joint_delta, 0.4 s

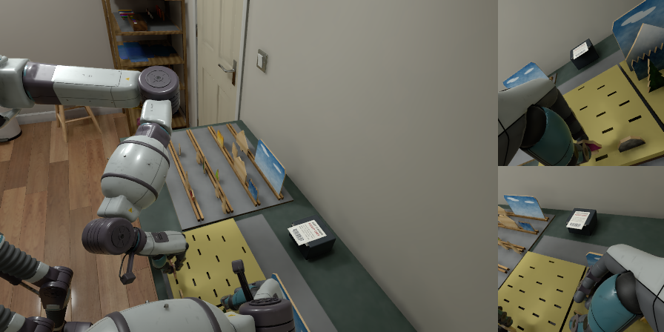R joints 133 49 -131 80 -33 55 172, 747 -279 228, -53 39 -75, 82 46 -34, 19, tips 21 38 153, 30 78 154, 6 78 154. L joints 113 7 -112 111 53 -102 136, 592 -113 106, 7 8 -99, -87 -49 -10, 0, tips 21 -45 153, 25 -65 155, 9 -56 79. Torso joints 482. Base. Camera 685 -618 881, 13 77 -62, 99 -10 9

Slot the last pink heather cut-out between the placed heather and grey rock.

R501500500500500500500499t500500501i500500500m500500501 L486496486490482512507500t501491497i502510497m500500500 B500500500
